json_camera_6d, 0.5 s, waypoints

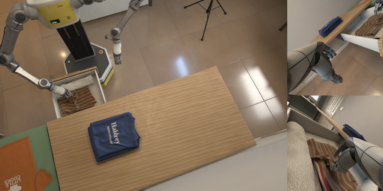R -641 -3 1828, 33 43 84, 88 19 -44, 17, tips 15 28 134, 16 75 135, 7 47 80, -11 43 71. L -231 -319 1834, 1 49 87, -8 -87 49, 79, tips 11 -3 134, 25 -99 135, 7 -99 135, -11 -99 131. Base. Camera 2459, 0 -33 -94
{"right": {"position": [-0.641, -0.003, 1.828], "rotation": [0.343, -0.885, 0.315, 0.880, 0.186, -0.437], "gripper": 0.017, "thumb": [0.015, 0.028, 0.134], "index": [0.016, 0.075, 0.135], "middle": [0.007, 0.047, 0.080], "ring": [-0.011, 0.043, 0.071]}, "left": {"position": [-0.231, -0.319, 1.834], "rotation": [-0.997, 0.076, -0.026, -0.079, -0.869, 0.488], "gripper": 0.079, "thumb": [0.011, -0.003, 0.134], "index": [0.025, -0.099, 0.135], "middle": [0.007, -0.099, 0.135], "ring": [-0.011, -0.099, 0.131]}, "base": [0.000, 0.000, 0.000]}

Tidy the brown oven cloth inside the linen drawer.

{"right": {"position": [-0.638, 0.005, 1.846], "rotation": [0.275, -0.908, 0.315, 0.889, 0.115, -0.443], "gripper": 0.008, "thumb": [0.016, 0.033, 0.134], "index": [0.017, 0.071, 0.135], "middle": [0.007, 0.047, 0.079], "ring": [-0.011, 0.043, 0.071]}, "left": {"position": [-0.230, -0.319, 1.834], "rotation": [-0.997, 0.076, -0.026, -0.079, -0.869, 0.488], "gripper": 0.079, "thumb": [0.011, -0.003, 0.134], "index": [0.025, -0.099, 0.135], "middle": [0.007, -0.099, 0.135], "ring": [-0.011, -0.099, 0.131]}, "base": [0.000, 0.000, 0.000]}
